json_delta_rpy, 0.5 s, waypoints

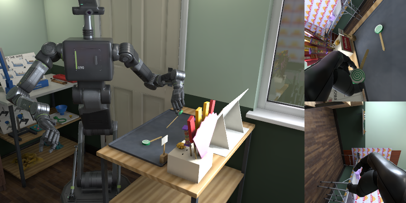R 600 -119 134, 72 -19 -67, 38 91 15, 22, tips 15 21 125, 15 73 126, 6 43 74, -10 40 66, -21 39 60. L 210 541 151, 11 29 -95, -91 42 3, 26, tips 16 -18 125, 15 -73 125, 6 -44 69, -10 -41 61, -21 -40 55. Base. Camera 1742 286 789, -94 6 -35, 6 100 2

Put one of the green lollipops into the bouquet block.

{"right": {"position": {"x": 0.4, "y": 0.2, "z": -0.2}, "rotation": {"roll": 0.1, "pitch": 0.1, "yaw": 0.0}, "grip": 0.22, "thumb": {"thumb_x": 0.2, "thumb_y": -0.6, "thumb_z": 0.0}, "index": {"index_x": -0.1, "index_y": -0.2, "index_z": 0.0}, "middle": {"middle_x": 0.0, "middle_y": 0.2, "middle_z": 0.1}, "little": {"little_x": 0.2, "little_y": 0.0, "little_z": 0.2}}, "left": {"position": {"x": 168.3, "y": 15.6, "z": 74.5}, "rotation": {"roll": 31.6, "pitch": 2.9, "yaw": -12.5}, "grip": 0.12, "thumb": {"thumb_x": -0.5, "thumb_y": -5.0, "thumb_z": -0.9}, "index": {"index_x": 0.5, "index_y": 5.2, "index_z": -0.7}, "middle": {"middle_x": -0.1, "middle_y": 0.0, "middle_z": 0.7}, "ring": {"ring_x": -0.1, "ring_y": -0.1, "ring_z": -0.3}, "little": {"little_x": 0.3, "little_y": 0.3, "little_z": 0.5}}}
